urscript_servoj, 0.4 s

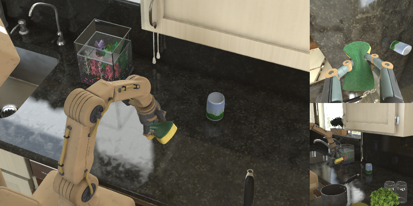R joints 12 11 111 -16 47 -13, 387 -77 1069, 29 -11 -95, 95 -12 30, 15, tips 0 -18 120, 10 11 122, -10 12 122. Torso joints 512. Camera -557 -510 2223, 64 29 -71, 40 -91 -2
servoj([0.2041, 0.1901, 1.9420, -0.2817, 0.8138, -0.2339])
rq_move(220)
set_thumb([0.000, -0.018, 0.120])
set_index([0.010, 0.011, 0.122])
set_middle([-0.010, 0.012, 0.122])
set_torso([0.512])

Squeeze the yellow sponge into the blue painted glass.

servoj([0.1744, 0.3496, 1.7906, -0.5732, 0.6956, -0.1606])
rq_move(255)
set_thumb([0.000, 0.005, 0.109])
set_index([0.010, -0.008, 0.113])
set_middle([-0.010, -0.007, 0.113])
